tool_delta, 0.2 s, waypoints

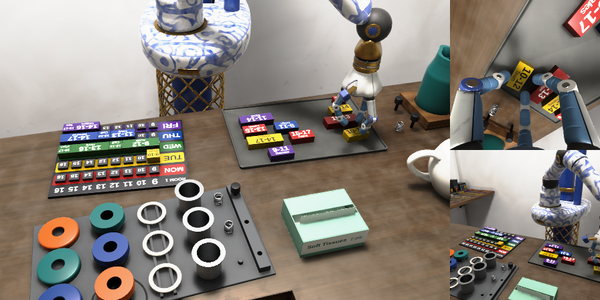R 339 662 860, 3 100 -8, -33 9 94, 39, tips 0 -36 146, 20 12 146, -19 11 146. Base. Camera 706, 1 66 75, 100 -1 0

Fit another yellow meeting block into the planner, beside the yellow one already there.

R500500505499500501501t500500500i500500500m500500500 B500500500
